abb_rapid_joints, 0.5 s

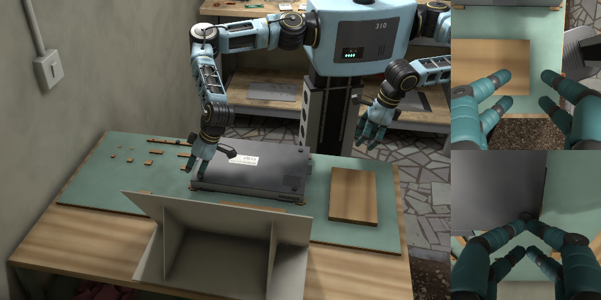R joints 66 91 -80 98 69 -86 30, 375 -579 76, -13 -35 -93, 94 -33 0, 0, tips 18 -8 131, 19 9 131, -19 8 131, -19 -8 131. L joints 90 14 -89 96 -83 77 -118, 406 -81 152, -10 -25 -96, -94 34 1, 33, tips 18 25 131, 19 -24 131, -19 -24 131, -19 24 131. Torso joints 715. Base. Camera 1406 -591 925, -79 8 -60, 12 99 -3
T_ROB_R: MoveAbsJ [65.9,91.3,-79.8,98.4,69.1,-86.1,29.9], vmax, fine, tool0;
T_ROB_R: g_MoveTo 0.4;
T_ROB_R: Set_thumb [18.5,-7.8,131.2];
T_ROB_R: Set_index [18.6,8.8,131.2];
T_ROB_R: Set_middle [-18.6,7.7,131.1];
T_ROB_R: Set_ring [-18.6,-8.1,131.1];
T_ROB_L: MoveAbsJ [89.8,13.9,-88.9,96.3,-83.1,77.0,-118.3], vmax, fine, tool0;
T_ROB_L: g_MoveTo 32.8;
T_ROB_L: Set_thumb [18.4,24.5,131.0];
T_ROB_L: Set_index [18.6,-24.4,131.0];
T_ROB_L: Set_middle [-18.6,-23.9,131.1];
T_ROB_L: Set_ring [-18.6,24.0,131.1];
Set_torso [714.9];
Set_base [0.0,0.0,0.0];

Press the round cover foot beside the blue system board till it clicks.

T_ROB_R: MoveAbsJ [65.8,91.0,-79.9,98.1,69.0,-85.9,29.9], vmax, fine, tool0;
T_ROB_R: g_MoveTo 0.0;
T_ROB_R: Set_thumb [18.4,-4.3,129.7];
T_ROB_R: Set_index [18.6,3.2,128.6];
T_ROB_R: Set_middle [-18.6,2.5,128.7];
T_ROB_R: Set_ring [-18.6,-3.1,128.7];
T_ROB_L: MoveAbsJ [89.8,13.8,-88.9,96.1,-83.1,77.1,-118.3], vmax, fine, tool0;
T_ROB_L: g_MoveTo 32.5;
T_ROB_L: Set_thumb [18.4,24.9,131.6];
T_ROB_L: Set_index [18.6,-24.6,131.0];
T_ROB_L: Set_middle [-18.6,-24.4,130.8];
T_ROB_L: Set_ring [-18.6,23.5,131.1];
Set_base [0.0,-0.1,0.0];
